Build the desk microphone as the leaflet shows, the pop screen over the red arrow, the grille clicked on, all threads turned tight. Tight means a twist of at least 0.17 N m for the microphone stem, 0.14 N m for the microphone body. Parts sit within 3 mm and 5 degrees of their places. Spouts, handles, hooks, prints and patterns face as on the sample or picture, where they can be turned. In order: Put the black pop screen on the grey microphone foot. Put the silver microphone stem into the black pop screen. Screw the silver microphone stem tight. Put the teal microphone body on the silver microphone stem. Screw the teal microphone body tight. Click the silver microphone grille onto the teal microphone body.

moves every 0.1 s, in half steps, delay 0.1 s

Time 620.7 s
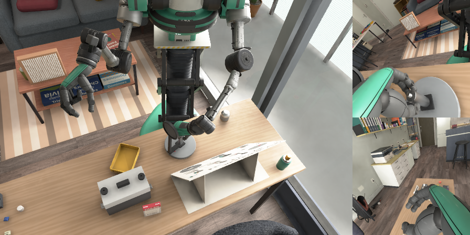C554 R441658371534566433411500455028t515526625i524567626m507568626r490540566l479539559e451694468 L521760414500600500592500460020t514472624i524435625m506438625r490457556l478458551e580690469

L504498498500392500500t500503500i500498500m500497500
L500498500500394500500t500505500i500496500m500495500
L498498501498396501500i500494500m500494500r500502504l500502504e549530551
L499498498498398501500t501503500m500495500r500501504l500501503
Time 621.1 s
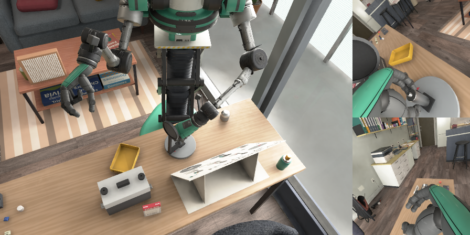C554 R442658371534566433411500455028t515526625i524567626m507568626r490540566l479539559e451694468 L521760414501600501595499532028t514476624i524432625m506433625r490457556l478458551e599696479

L501498497498398501500i500499500r500500505l501502506
L501500497500396500500m501499500r500501505
L501498497500394500500r500501505l501501504
L503500497499390498500r500501503l500500502
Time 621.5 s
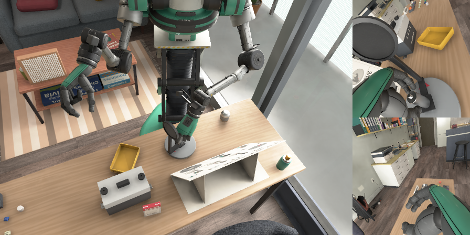C554 R442658371534566433411500455028t515526625i524567626m507568626r490540566l479539559e451694468 L521760414499600501551500586033t515477624i524429625m506430625r490459563l479461558e601704488

L503500497499388498500r500500502
L502500499499388498500l500500501
L502500499501388497500t500499500e393514502
L501500502501388497500
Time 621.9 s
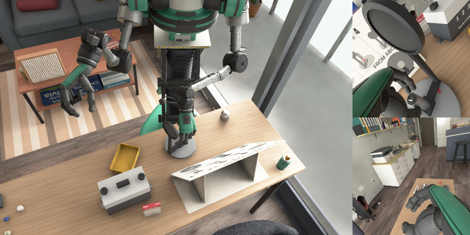C554 R442658371534566433411500455028t515526625i524567626m507568626r490540566l479539559e451694468 L521760414498600500477500597034t515479625i524430625m507430625r490459566l479461559e585713494

L499500503503390497500e401474463
L497502503503390497500t501497499e416448437
L500500500503390497500t501498500e422428424
L501498502503412497500t500499500e435436442
